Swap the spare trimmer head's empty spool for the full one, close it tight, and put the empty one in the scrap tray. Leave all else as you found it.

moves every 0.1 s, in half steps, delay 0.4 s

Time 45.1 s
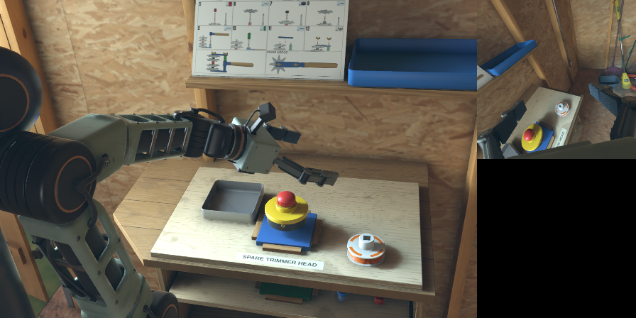C531 R530640473581546537537509408138e444576371

hold
R497502508508504506500
R494504523522512514496
R490508547542524526500e525490537
R484512569560536539495e536486554
R479518587573544552500e534486573
R476522596577548556500e529488578
R482516571556538543500e523494558
R493506532525516520500e517498523
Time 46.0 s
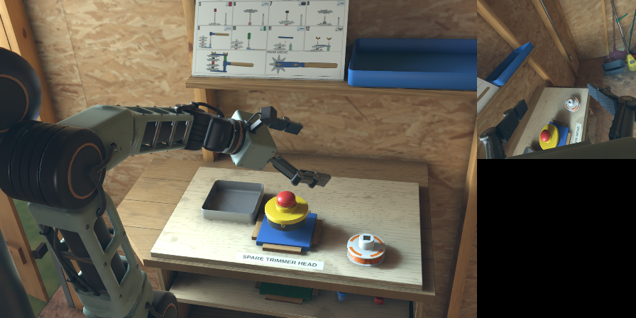C531 R528641480579549538522535409132e447575375

R499500504507502504500e513500499
hold
Re513502493
R499502504503502503495
R491512537525522526500
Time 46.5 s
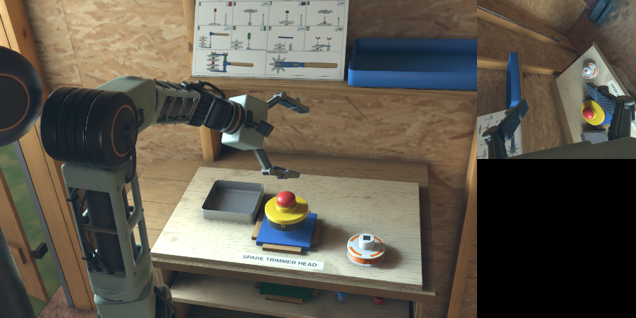C531 R525645497572557539478573435130e454572391

R482524576553544552492
R475534597563558564500
R475534597561566569494
R478532589557568567500
R481532580554572567494e486518589
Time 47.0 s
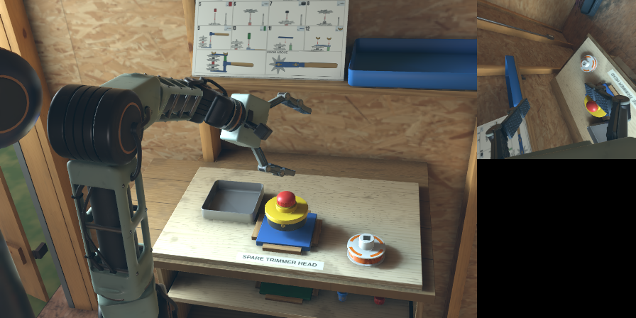C531 R523646502569561539461577449124e455572393

R485532554547574566500
R488532531542578563495
R497532511536582560500
R500534503533584560494
R499534499526588558500
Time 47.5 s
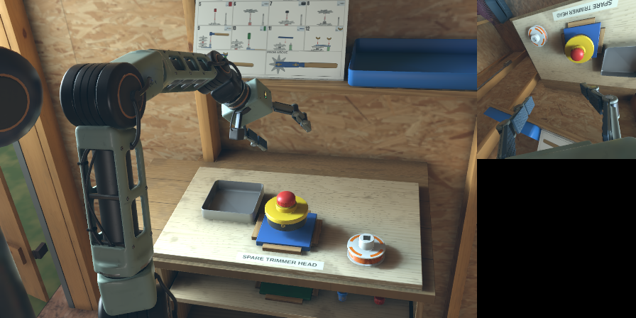C531 R517656526550578538414541531109e451575419

R499532499521590555494
R499534499516592551500
R499534499511596548495
R499532499507598544500
R499532499502598540495
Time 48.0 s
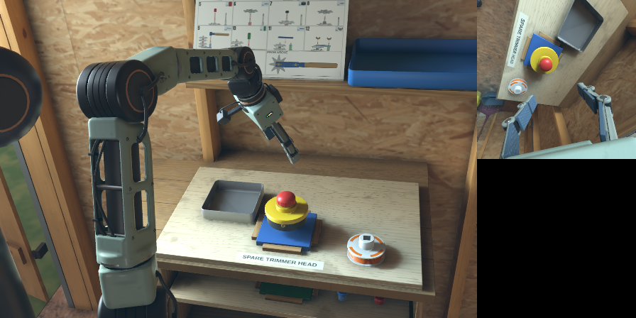C531 R516664529531590530462483591096e452580432

R500532497498602535500
R499532499494602531496e504546561
R497530500493604527500e501548558
R497526500493604521500
R501520499493602515500
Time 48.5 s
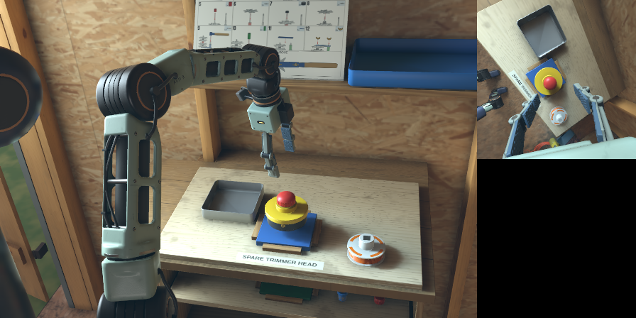C531 R516673528513598517556479580082e455587446

R501516499493598510497
R500510500494576506500
R499508499496550504500
R501504499497528503500
hold
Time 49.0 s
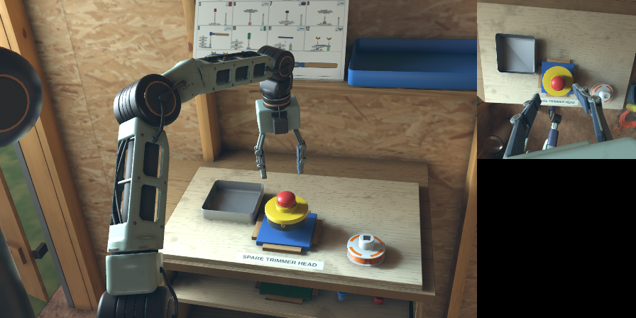C531 R515680528502600503600498498077e456599460

hold
hold
hold
R501516501500500500496
R504536504501500499489
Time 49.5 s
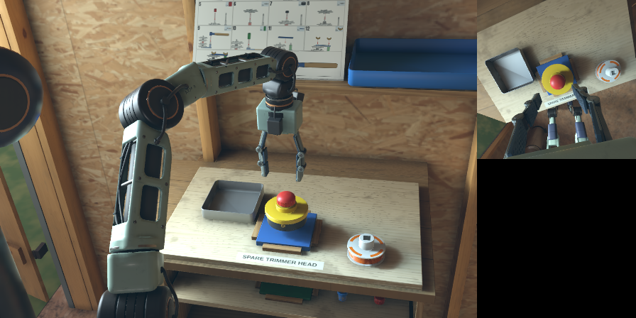C531 R515681528500600500594500465075e456603464

R508558506
R510568504500500500491
R508564503
R504552501
R501532501
R500516500
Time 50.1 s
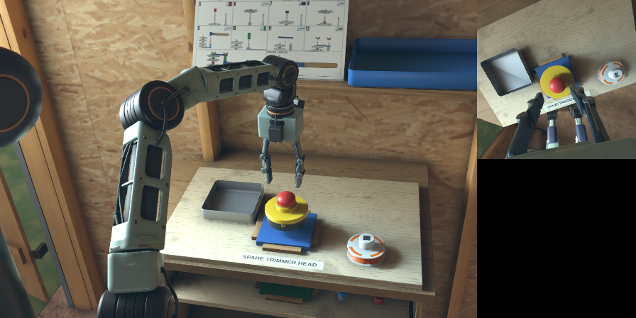C531 R516688529500600500594500465064e456605466

R500506500
hold
hold
R500500500500500500475
hold
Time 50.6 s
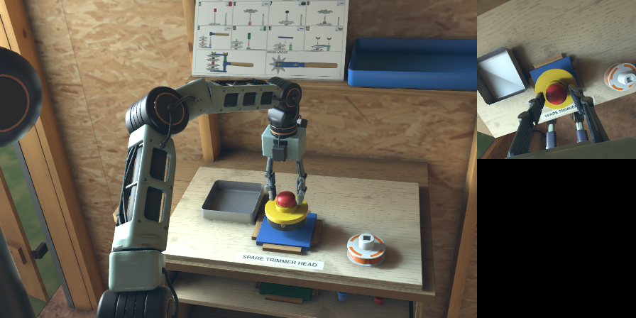C531 R518700529500600500594500465060e457609469

hold
hold
hold
hold
hold
hold
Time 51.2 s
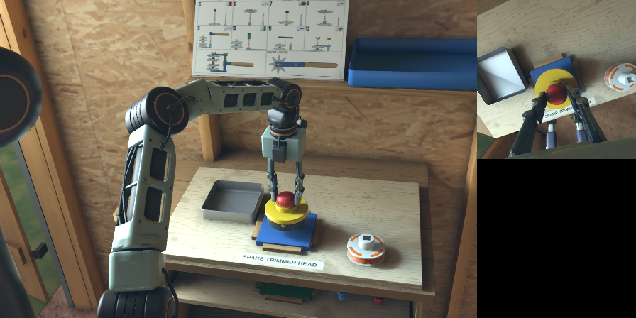C531 R517701529500600500594500465047e457609469

R501500499500484500500
R501500499500464500500
R501500499499430499500
R501500499499402499500
R501500499500390500500e514488489
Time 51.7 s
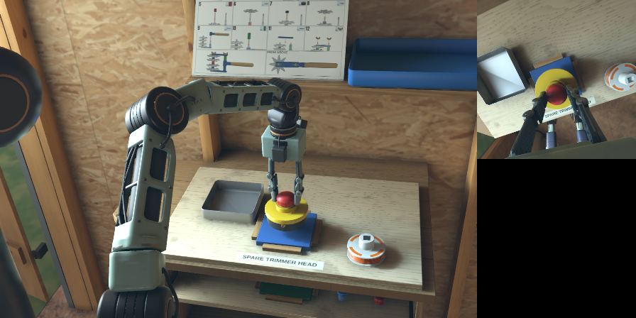C531 R517701529500600500594500465046e457609469

R501500499501388499500
R501498499501388499500
R501498499501388499500
R503498500501388499500
R503498500501388499500
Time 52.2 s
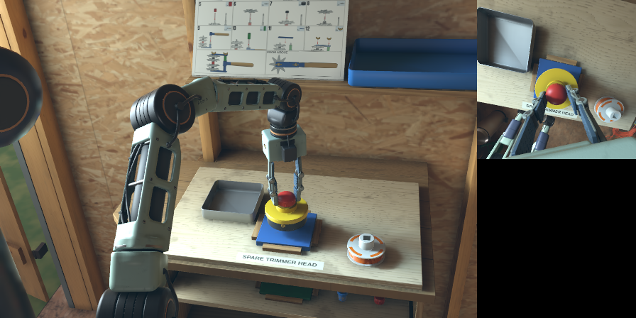C531 R517701529499600500594500533046e461607467

R503498500501388499500
R503498500501390499500
R503498500501390499500
R503498500501388499500
R501498501501390499500
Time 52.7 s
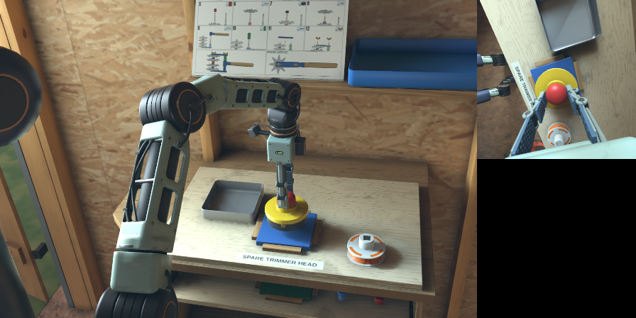C531 R517701529500600499519501598046e467604463

R503498503501390499500
R503498503500388500500
R503498503500388500500
R501498501503388500500
R501498501503388500500e517498489
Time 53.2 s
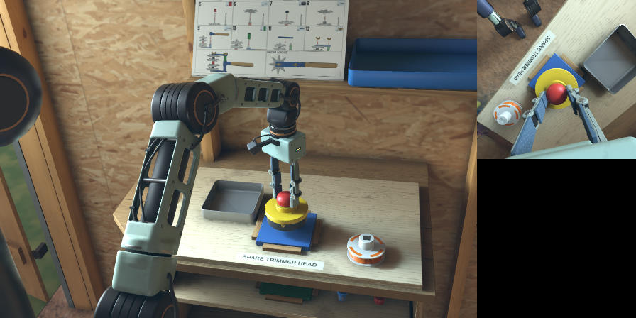C531 R517701529500600499425501567046e473601459

R501498501500390500500
R500498503500388500500
R500498503501388499500
R500498503501388499500
R500498503500390500500
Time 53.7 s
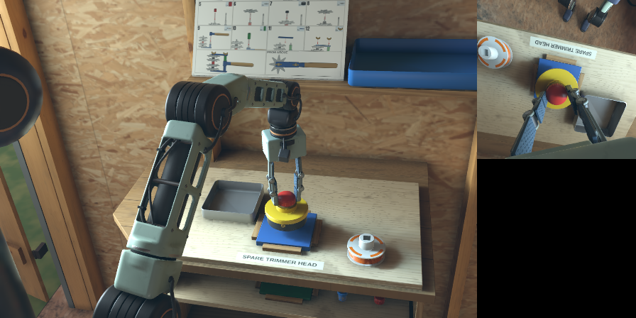C531 R517701529500600500405500469046e479601456

R500498503500390500500
R501498501501388499500
R500498500501388499500
R500498500500388500500
R500496500500394500500
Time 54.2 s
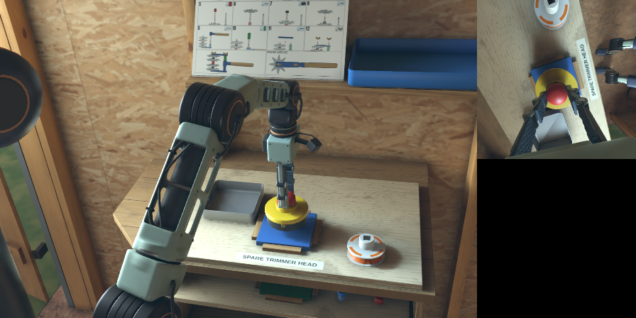C531 R518701529500600500479500402046e485601453

R500496500500422500500
R500496500500454500500
R500498500501480499500
hold
hold
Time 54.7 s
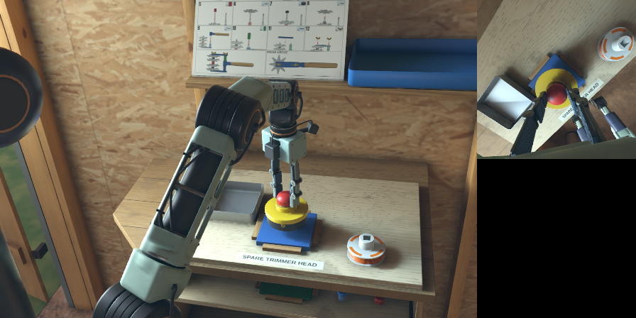C531 R518701529500600500573500432046e492603450

R500498500500500500512
hold
R500498500
hold
R500500500500506500500
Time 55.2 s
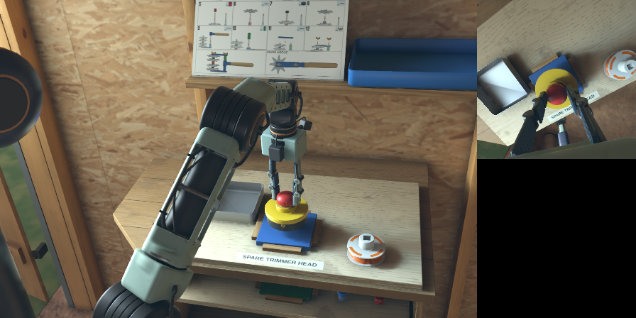C531 R517701529500600500586500449046e493603449

R500502500500530500500
R500502500500560500500
R499500499500586500500
R500498500500602500500
R500500500500610500500
